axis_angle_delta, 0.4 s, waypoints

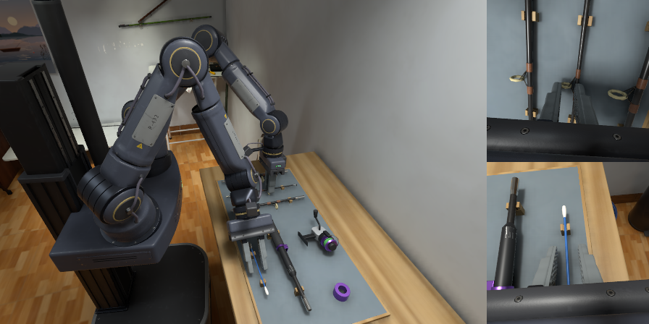R 391 -309 28, 11 -70 -71, -99 -16 0, 26. L 478 -27 34, -3 -19 -98, -16 97 -18, 16. Base. Camera 303 -698 636, 10 80 -59, 99 -11 1

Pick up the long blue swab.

right position: 0.0 0.0 0.0; rotation: -0.04 -0.03 -1.00 0.5; gripper: 0.0
left position: -0.1 0.1 -0.5; rotation: 0.55 -0.25 -0.79 1.0; gripper: 1.6
base: 0.0 0.0 0.0
